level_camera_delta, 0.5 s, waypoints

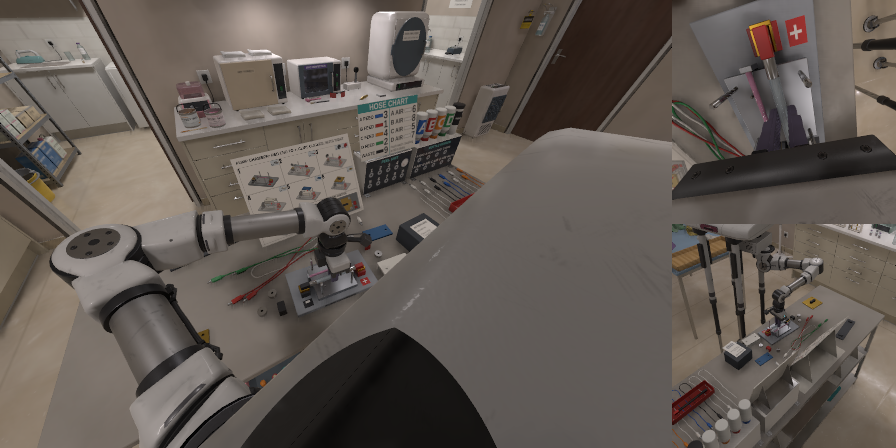R -8 547 359, 0 100 0, 38 0 -92, 12. Base. Camera 601, 0 69 72, 100 0 0

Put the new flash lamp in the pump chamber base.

R500506500500500500497 B500500500
